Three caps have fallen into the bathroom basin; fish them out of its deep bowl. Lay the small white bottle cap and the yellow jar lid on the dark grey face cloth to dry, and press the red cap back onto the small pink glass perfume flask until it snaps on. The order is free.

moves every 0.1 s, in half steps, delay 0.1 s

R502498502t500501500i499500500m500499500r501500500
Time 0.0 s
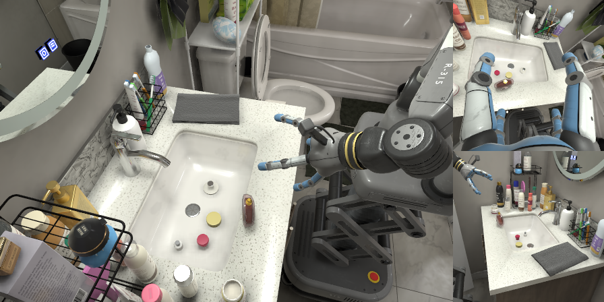C551 R526611344440564548575525561126t500427623i572500623m500572623r428500623e598549369

R494500505494504502500t500512500i488500500m500488500r512500500
R483506511484510503500
R469512516474518504500t500510499i490500499m500490499r510500499
R458516519463524507500t500507499i490500499m500490499r510500499
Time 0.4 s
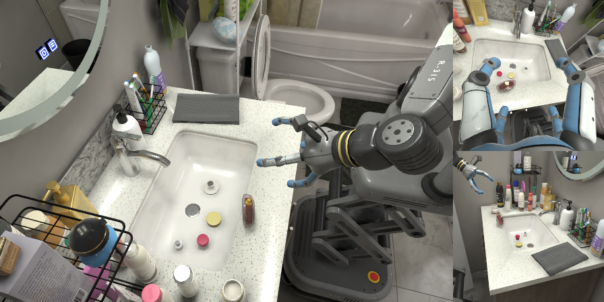C551 R522612345442568545579533552108t500439623i560500624m500560624r440500624e597549369

R452520520459530507500t500506500i489500500m500489500r511500500
R452522522457532505500t500505500i488500500m500488500r512500500
R452522522457534505500t500506500i488500500m500488500r512500500
R452522522459536505500t500507500i488500500m500488500r512500500
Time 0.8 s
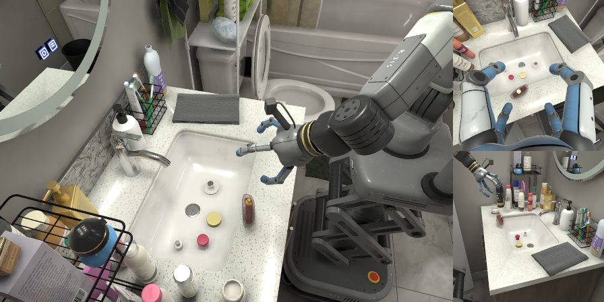C551 R511618349449578535586548519088t500446623i547500623m500547623r453500623e591550371

R452524520460536503500t500508500i495500500m500495500r505500500
R454526520460536501500t500508500i495500500m500495500r505500500
R456528521462538499500t500509500i496500500m500496500r504500500
R458532519464540499500t500499500i497500500m500497500r503500500
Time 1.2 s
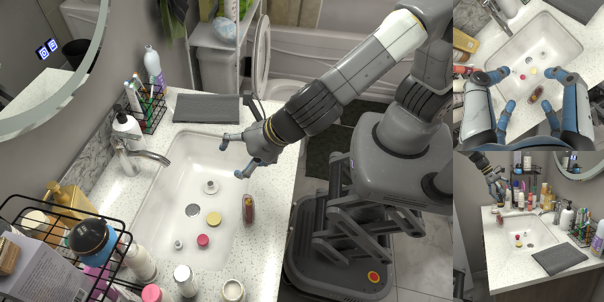C551 R501624353457587524585548480070t500456623i540500623m500540623r460500623e583554372

R462538519464540497500t500508499i483500497m500483497r517500497
R464540517464540495500t500504500i499500500m500499500r501500500
R466544517466542493500t500512498i487500497m500487497r513500497
R469548516469544491500t500501500i507500501m500507501r493500501
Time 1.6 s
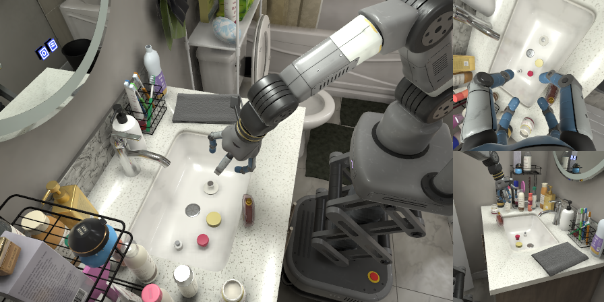C551 R492634357466593512575534443056t500463623i532500622m500532622r468500622e573559374

R471552514471544492500
R473554514471544490500
R473560514471544488500
R475564514473544488500
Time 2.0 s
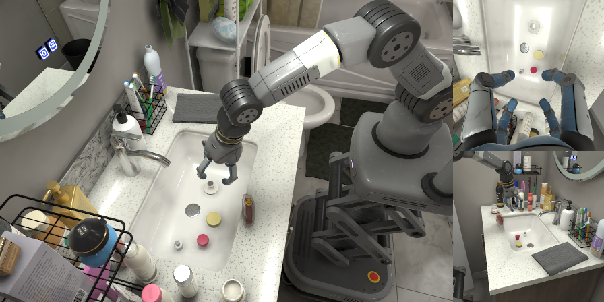C551 R486647359477597500552513416062t500462623i538500623m500538623r462500623e562569376

R477564512477542486500
R481560511479536486500
R485550509485528491500
R489538507491522493500
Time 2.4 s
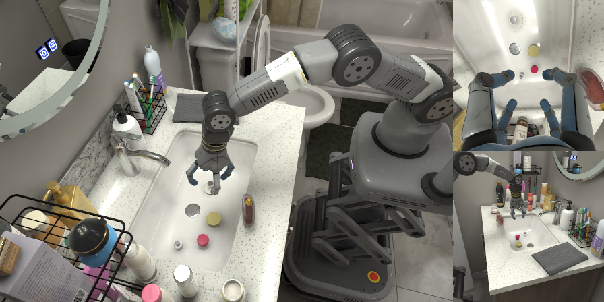C551 R481660361486599491528495404063t500462623i538500623m500538623r462500623e553581379

R494522504494512496500
R500506502496504498500
R502498502
hold
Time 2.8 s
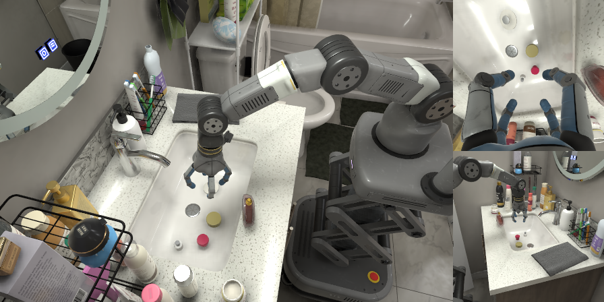C551 R480664361488599488522491403063t500462623i538500623m500538623r462500623e551584379

hold
R504500502
R504510502e500512500
R502524500e500528500
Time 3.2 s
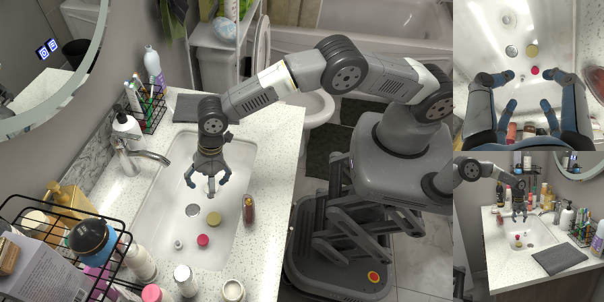C551 R480665361488599488522491403063t500462623i538500623m500538623r462500623e551585379

R502536500e500540498
R502542500e500542500
R502544502e498542500
R502532502e500536500
